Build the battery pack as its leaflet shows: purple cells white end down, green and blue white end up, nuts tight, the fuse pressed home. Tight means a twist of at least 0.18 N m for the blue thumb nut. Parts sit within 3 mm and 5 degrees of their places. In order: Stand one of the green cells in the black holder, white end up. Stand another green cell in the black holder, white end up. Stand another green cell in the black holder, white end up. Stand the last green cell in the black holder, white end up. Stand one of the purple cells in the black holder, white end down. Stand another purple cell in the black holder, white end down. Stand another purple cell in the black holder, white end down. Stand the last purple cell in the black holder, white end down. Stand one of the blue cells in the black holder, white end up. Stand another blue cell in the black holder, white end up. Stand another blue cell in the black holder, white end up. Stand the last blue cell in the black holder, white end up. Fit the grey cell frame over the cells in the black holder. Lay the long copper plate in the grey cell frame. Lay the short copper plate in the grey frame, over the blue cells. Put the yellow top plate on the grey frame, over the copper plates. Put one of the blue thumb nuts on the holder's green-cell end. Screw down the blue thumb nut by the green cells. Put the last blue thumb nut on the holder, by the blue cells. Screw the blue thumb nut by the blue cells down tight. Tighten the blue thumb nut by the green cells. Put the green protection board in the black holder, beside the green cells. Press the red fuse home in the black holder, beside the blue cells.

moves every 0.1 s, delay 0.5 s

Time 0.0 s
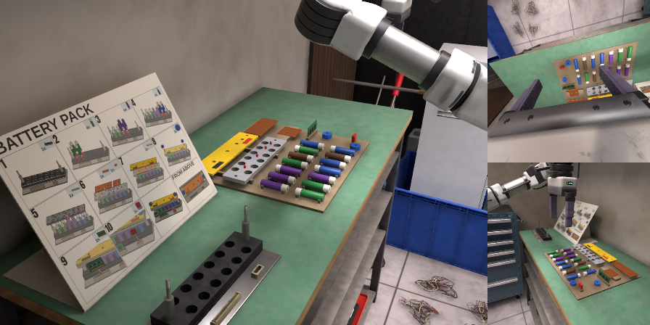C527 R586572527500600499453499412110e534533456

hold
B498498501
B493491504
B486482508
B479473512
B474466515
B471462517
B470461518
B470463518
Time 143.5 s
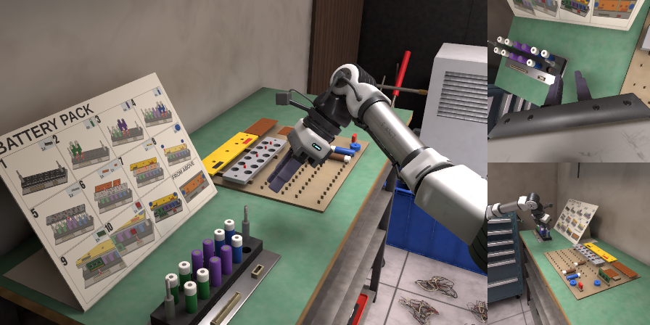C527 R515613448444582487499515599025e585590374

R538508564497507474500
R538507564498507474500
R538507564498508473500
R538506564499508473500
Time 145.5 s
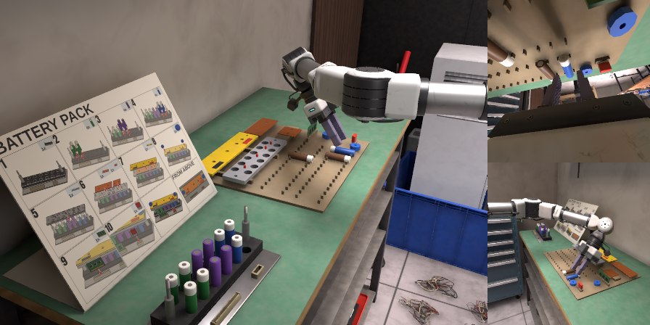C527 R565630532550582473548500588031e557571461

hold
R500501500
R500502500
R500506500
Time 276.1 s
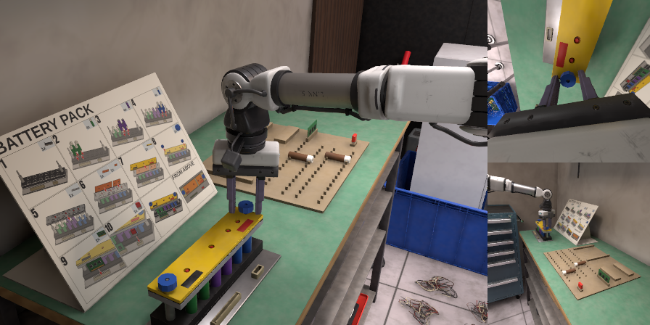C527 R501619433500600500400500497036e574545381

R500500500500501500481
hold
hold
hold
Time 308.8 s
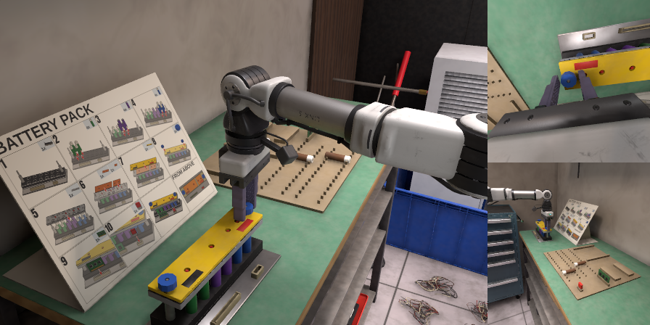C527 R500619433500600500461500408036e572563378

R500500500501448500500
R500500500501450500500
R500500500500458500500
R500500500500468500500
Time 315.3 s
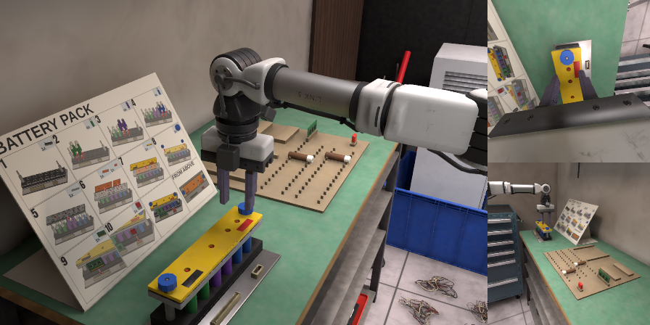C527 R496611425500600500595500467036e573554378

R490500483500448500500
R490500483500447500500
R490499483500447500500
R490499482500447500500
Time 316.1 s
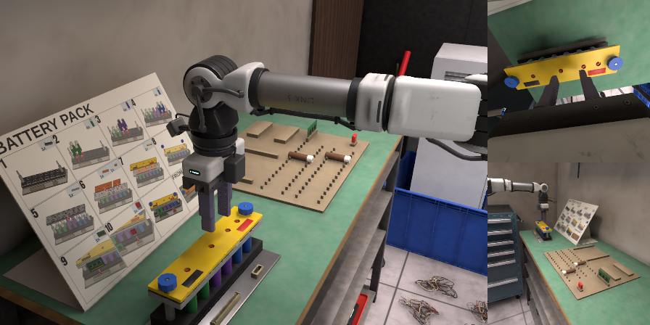C527 R488610411501600500539500592040e572550380

R491499482500447500500
R490499483500447500500
R490499484500448500500
R490499483500448500500
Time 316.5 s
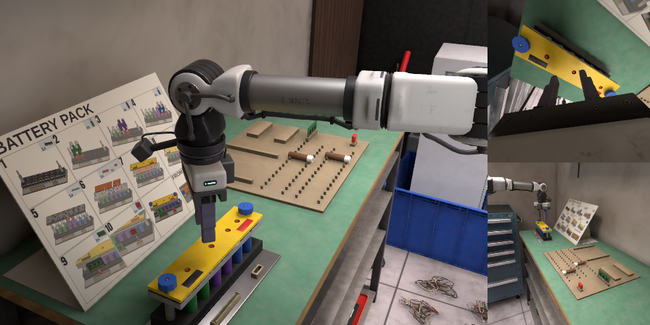C527 R484610404501600500465500594040e571548382

R490499483500448500500
R491499483500447500500
R491499484500448500500
R491500485500452500500
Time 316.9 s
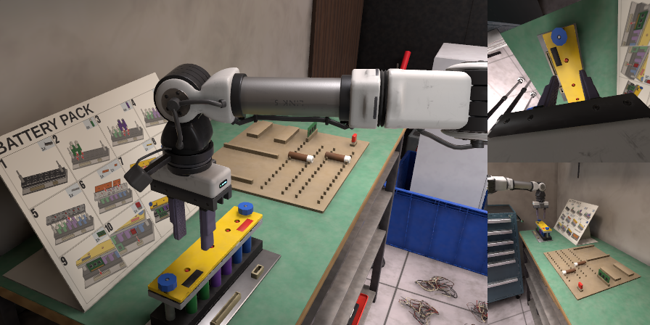C527 R480609397501600501410501544040e569548384

R492503486499458500500
R494507490500468500500
R496510493500478500500
R498508496500489500500
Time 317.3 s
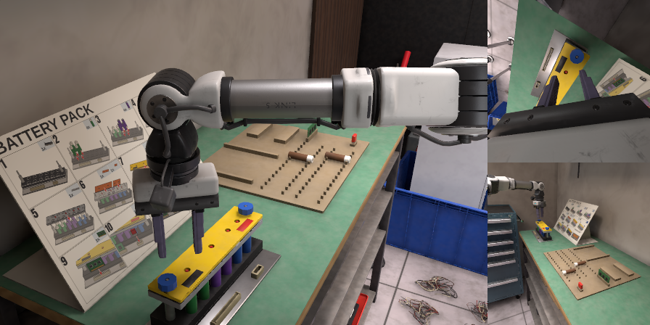C527 R476609390501600501404501472040e566548388

R499504499500496500500
R500502500
hold
R500501500499500500500
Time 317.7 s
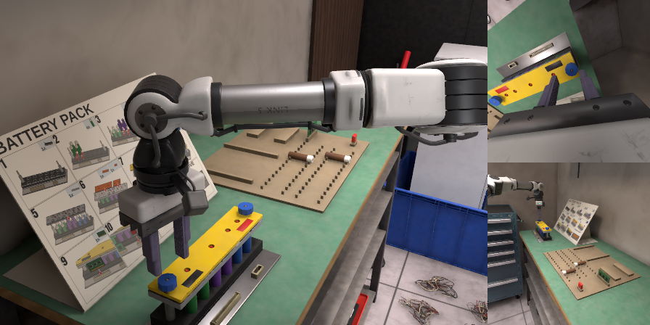C527 R472610385500600500437500422040e562549391

hold
hold
R500502499
R500504499
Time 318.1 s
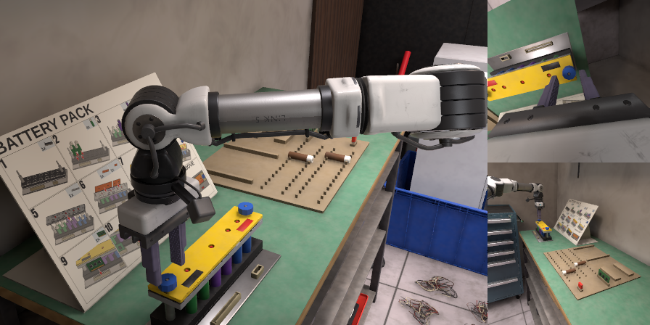C527 R472612384500600501446501416040e562551391

R500506499
R500507500
R500510500
R500512500
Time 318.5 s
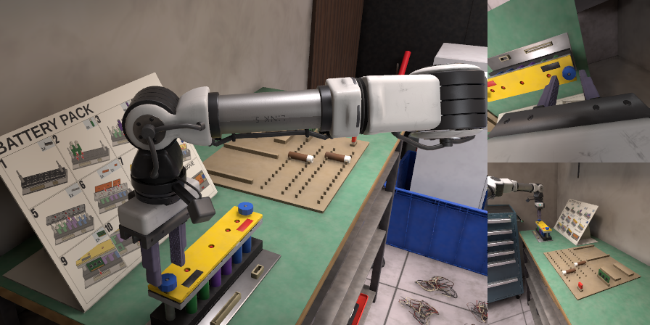C527 R472613384500600500446500416040e562551391

R500510500
R500505500
hold
hold
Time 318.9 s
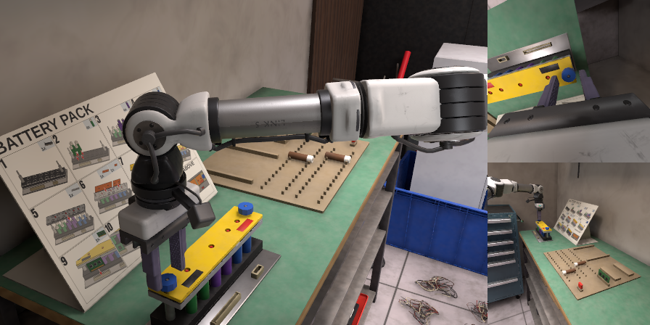C527 R472615383500600500446500416040e562552391

R500500500500500500477
hold
hold
hold
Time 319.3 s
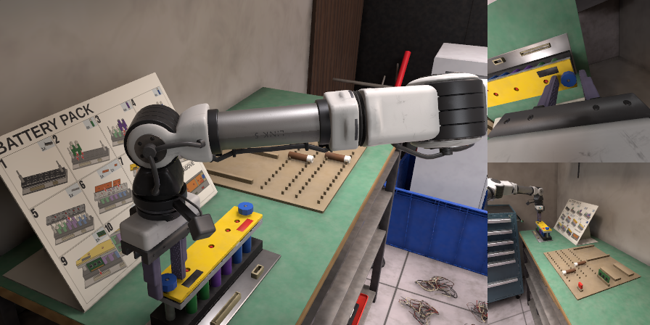C527 R472619383500600500446500416040e562553391

hold
hold
hold
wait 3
R499500500500511500500
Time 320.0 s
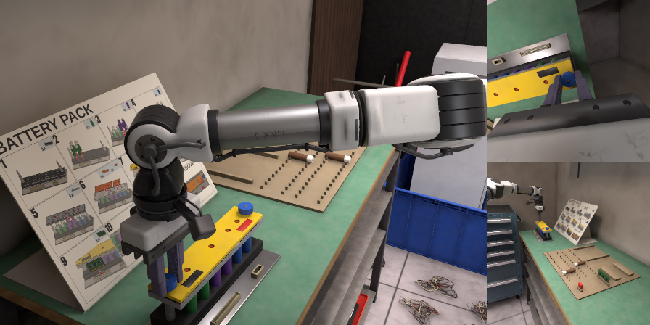C527 R472619383500600500446500416025e562553391

R499500500500525500490
R499500500500539500500
R500500500500549500500
R500500500500554501500
R500500500500555501500
R500500500499555501500
R500500500499552501500
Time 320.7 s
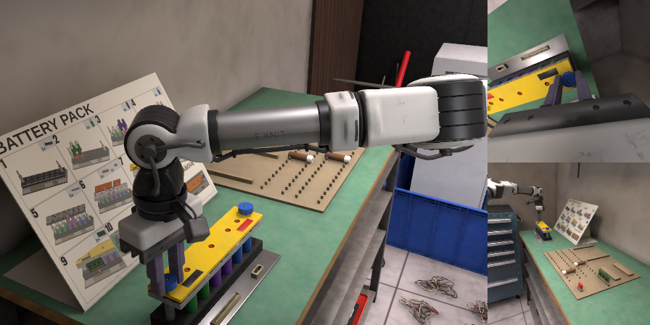C527 R472619383500600500433500426025e562554391

R500500500500540501500
R500500500500527500500
R500500500500520500500
R500500500500519501500
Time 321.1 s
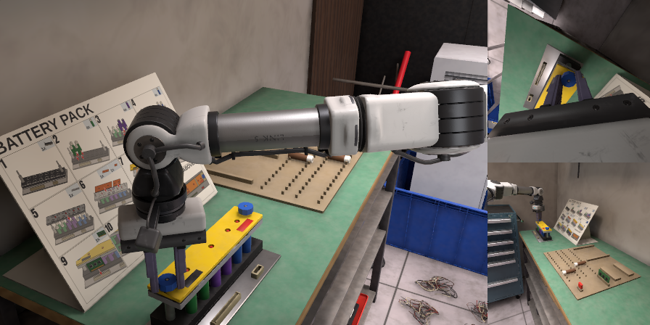C527 R472619383500600500401501488025e562555390

R500500500500519501500
R500500500500518500500
R500500500500518500500
R500500500500518500500
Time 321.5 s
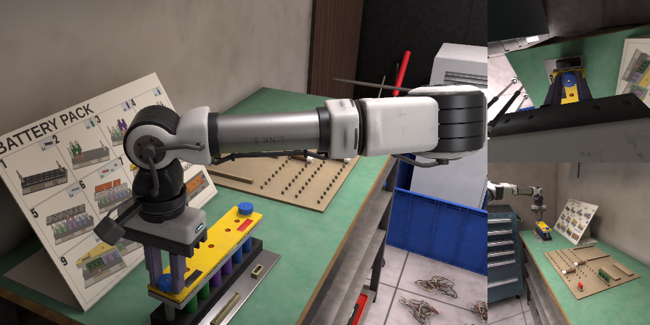C527 R472619383500600500411500545025e562556390

R500500500500518500500
R500500500500518500500
R500500500500518500500
R500500500500519501500
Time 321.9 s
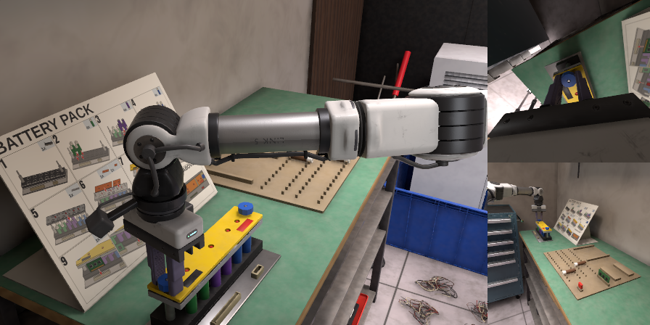C527 R472619383500600500425500567025e562557390

R500500500500519501500
R500500499500518500500
R500500500500518500500
R500500500500518500500
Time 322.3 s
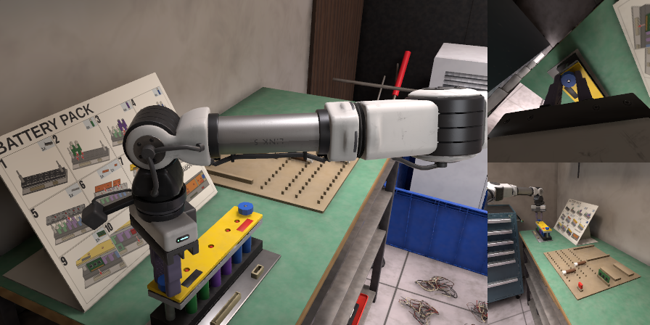C527 R472619383500600500445500583025e562557390

R500500500499518500500
R500500499499519500500
R500501499499519500500
R500501499499518501500
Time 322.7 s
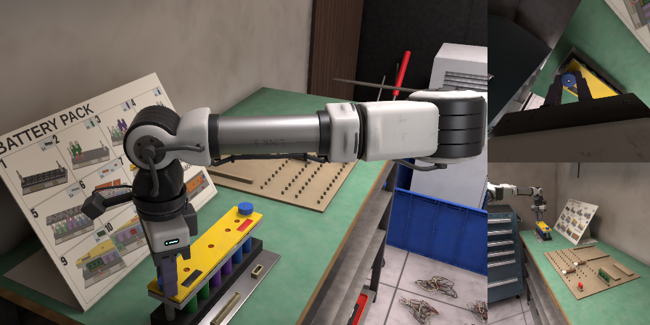C527 R472619383500600500468500595025e562558389

R500501499499518501500
R500501499500519500500
R500501499500519500500
R500501500499518500500
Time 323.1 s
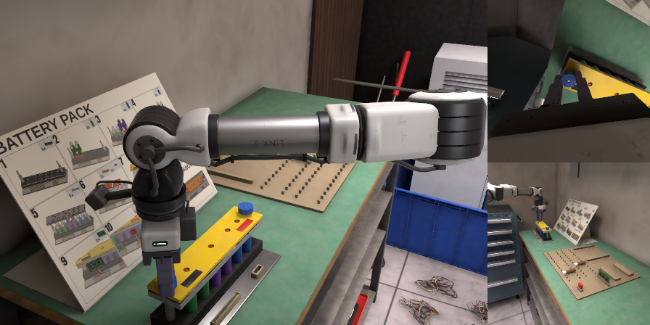C527 R472619384500600500493500600025e562558389

R500501499499518500500
R500501499499519500500
R500501499499519500500
R500501499499518500500
